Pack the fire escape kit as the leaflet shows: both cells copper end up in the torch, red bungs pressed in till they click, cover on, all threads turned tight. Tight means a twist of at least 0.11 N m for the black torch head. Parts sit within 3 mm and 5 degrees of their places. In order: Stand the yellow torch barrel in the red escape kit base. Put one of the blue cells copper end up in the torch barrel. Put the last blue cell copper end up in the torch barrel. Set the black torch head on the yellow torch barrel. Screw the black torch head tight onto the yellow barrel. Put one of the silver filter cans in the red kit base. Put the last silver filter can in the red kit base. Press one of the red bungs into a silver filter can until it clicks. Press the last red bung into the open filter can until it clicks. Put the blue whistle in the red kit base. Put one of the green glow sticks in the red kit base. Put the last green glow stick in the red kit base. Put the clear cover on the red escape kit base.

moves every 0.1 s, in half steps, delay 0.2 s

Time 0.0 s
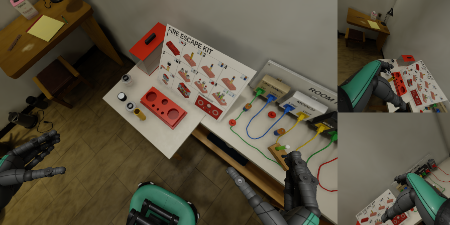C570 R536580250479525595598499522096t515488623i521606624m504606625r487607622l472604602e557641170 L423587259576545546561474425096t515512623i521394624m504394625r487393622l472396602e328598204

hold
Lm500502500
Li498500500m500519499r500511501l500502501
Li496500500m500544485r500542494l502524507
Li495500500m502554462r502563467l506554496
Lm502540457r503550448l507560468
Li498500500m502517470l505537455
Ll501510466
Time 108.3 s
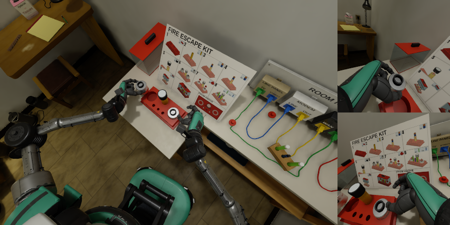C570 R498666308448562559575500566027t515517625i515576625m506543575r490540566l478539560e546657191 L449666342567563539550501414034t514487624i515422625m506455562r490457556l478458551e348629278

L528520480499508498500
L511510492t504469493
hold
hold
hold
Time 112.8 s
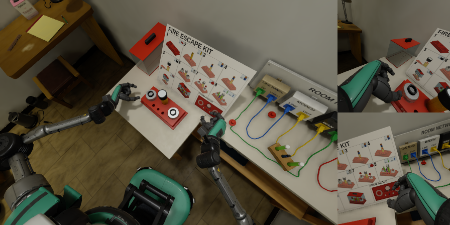C570 R530666301471564572593502536010t516529623i516566625m506543573r490540566l479539559e551654180 L436669340576562520525500403027t515482624i515425625m506457573r490460565l479461559e332628265

R577498483497528499500t499493502i499505502m500500502r500500501l500500501 L448494533500528500500t500499500i500499500r500501500
R572500486497528499500i499504501r500500501 L454492532500526500500t500501500i500498500r500501500
R575500486497532499500 L457494530500522500500r500500501
R577500487497536499500t500497500 L469496522502516499500
R575500491497536499500e499496519 L484498509
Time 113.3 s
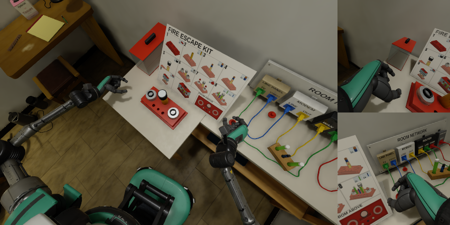C570 R552666297492565575600502508014t515527624i515568625m506543574r490540566l479539559e552653178 L423668349579562501501500400027t515482624i515424625m506457574r490460566l479461559e328627261

R567502493496536500500e496496525 L497498499501504502500
R563500495497536499500e492498532
R558500498497536499500e491500537 L502498499
R555504500497536499500e488500541
R551502502497536499500
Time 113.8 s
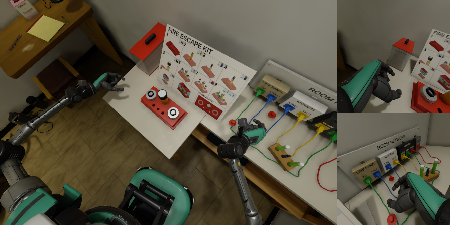C570 R571666295517567572597502475015t515525624i515568625m506543575r490540566l479539559e550653184 L421667350578562498497501400028t515483624i515424625m506457574r490460566l479461559e329627261

R549500503497536499500
R549504503497536499500
R551504506497536499500
R550510512497532499500 L500500500
R545522519497522499500
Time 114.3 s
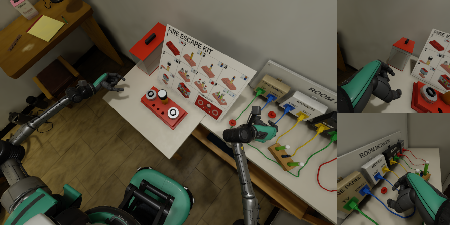C570 R586667296539569561584501445015t515525624i515568625m506543575r490540566l479539559e545652197 L421667350578562498497501400028t515483624i515424625m506457574r490460566l479461559e329627261

R533526518497514499500
R516514512
R504504503
hold
hold
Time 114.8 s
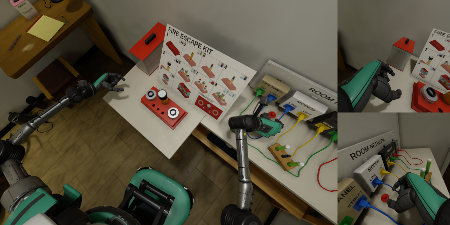C570 R593671299546570555577500436015t515525624i515568625m506543575r490540566l479539559e541651206 L421667350578562498497501400028t515483624i515424625m506457574r490460566l479461559e329627261

hold
hold
R498498501
hold
hold
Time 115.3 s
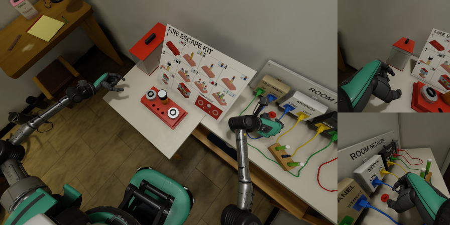C570 R593671299546570555577500436015t515525624i515568625m506543575r490540566l479539559e541651206 L421667350578562498497501400028t515483624i515424625m506457574r490460566l479461559e329627261

R500498500
hold
R500500500t500501500i500499500
R507510508t500504499i500496499m500500499
R511522517t500501500i500499500
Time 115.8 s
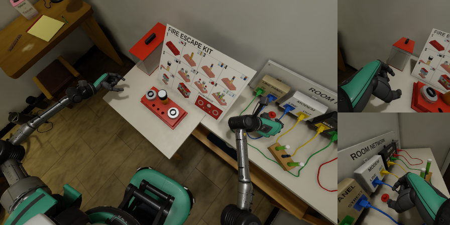C570 R593671299546570555577500436015t515525624i515568625m506543575r490540566l479539559e541651206 L421667350578562498497501400028t515483624i515424625m506457574r490460566l479461559e329627261

R516528521t500503500i500498500
R518526520502498499500t500504499i500496499m500500499r500500499l500500499
R519524514t500503499i500497499
R519522510t500499500i500501500m500500501
R518520508t500495501i500505501r500500501l500500501
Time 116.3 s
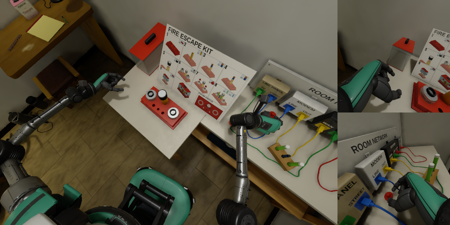C570 R597678304546569556577500436008t515531623i515563624m506543573r490540565l478539559e537651211 L421667350578562498497501400028t515483624i515424625m506457574r490460566l479461559e329627261

R518518508
R518516508i499504501
R514514508
R509510504
hold
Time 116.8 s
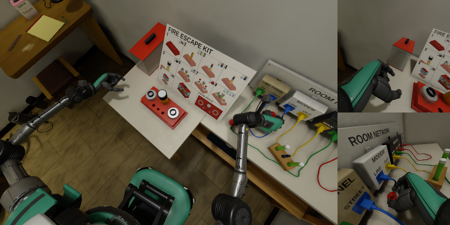C570 R601682307546569556577500436015t515526624i515568626m506543574r490540566l478539560e533649215 L421667350578562498497501400028t515483624i515424625m506457574r490460566l479461559e329627261

Ri500501500
R500498500t500502500i500498500
Rt500504500i500494500
hold
Rt500504501i501494500
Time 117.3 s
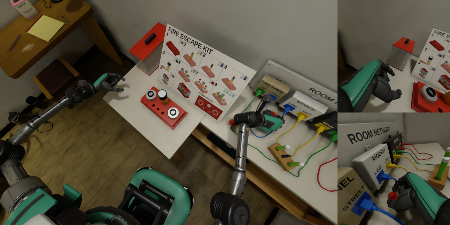C570 R602683307546569556577500436012t515528624i515567626m506543574r490540566l478539560e533649216 L421667350578562498497501400028t515483624i515424625m506457574r490460566l479461559e329627261

Ri501494500
Rt500504500i501494500
Rt500506500i501494500
Rt500504499i500497499
Rt500509497i501491497m500500499r500500499l501500499
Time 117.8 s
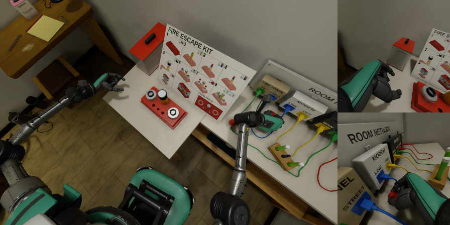C570 R602683307546569556577500436005t515531625i516559626m506543574r490540566l478539560e533649216 L421667350578562498497501400028t515483624i515424625m506457574r490460566l479461559e329627261

Rt501514496i502486496m500500497r500500497l501500497
Rt501516495i502485495
Rt501515496m500500497r500500497l501500497
Rm500500497r500500497l501500497
Rm500500497r500500497
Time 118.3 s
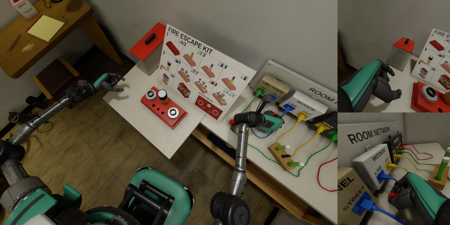C570 R602683307546569556577500436003t515533625i516558626m507543571r490540563l479539557e533649216 L421667350578562498497501400028t515483624i515424625m506457574r490460566l479461559e329627261

hold
Rm500500497r500500497l500500498
R493490495
R483480486
R472474481m500500497r500501498l500501499e527508467
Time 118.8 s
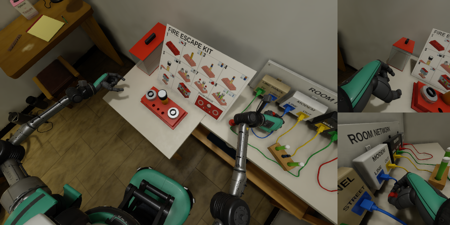C570 R601682307546569556577500436003t515533625i516558626m507544567r490540559l479539553e534649215 L421667350578562498497501400028t515483624i515424625m506457574r490460566l479461559e329627261

R463476475e529510466
R457484467e527516458
R454496461m500501498r499501499l500501499e525520454
R455502459
R457506460
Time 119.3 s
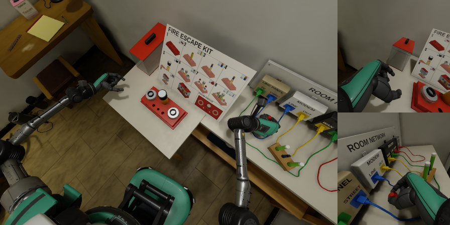C570 R592677299546569556577500436003t515533625i516558626m507544564r490541557l479541552e541653204 L421667350579562498497501400028t515483624i515424625m506457574r490460566l479461559e329627261

R464512467r500502499l500501499
R472516474
R487514484
hold
hold
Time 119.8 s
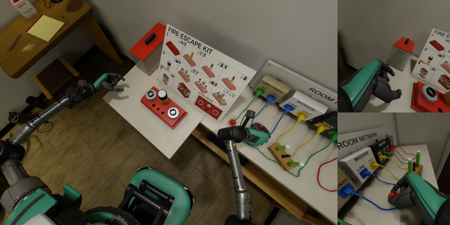C570 R583680291546569556577500437003t515533625i516558626m507545563r490543556l478542551e543657196 L421667350578562498497501400028t515483624i515424625m506457574r490460566l479461559e329627261

hold
R502504499
R504508498
R506512499
R508510498t501511497i502489497
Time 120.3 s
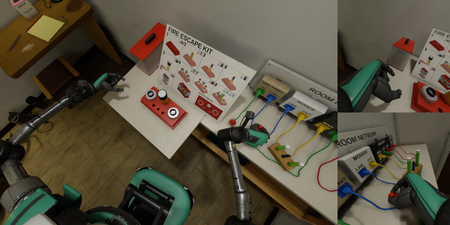C570 R584682291546569556577500437003t515533625i516558626m507545563r490543556l478542551e543658196 L421667350578562498497501400028t515483624i515424625m506457574r490460566l479461559e329627261

Rt500504499i500496499
Rt500499500i500501500
R500502500
Rt500498500i500502500
Rt500498500i500502500
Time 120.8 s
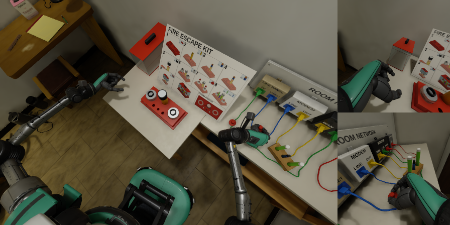C570 R585683291546569556577500436006t515531625i516559626m507545563r490543556l478542551e543658196 L421667350578562498497501400028t515483624i515424625m506457574r490460566l479461559e329627261

Rt500495499i499507499m500500502r500499501l500499501
Rt500493500i499511499r500499502
Rt500496499i499508499m500499507r500498506l500499504
Ri500503500m500499504r500499504l501497505
R499496498t500499500i500501500m500498505l501498506
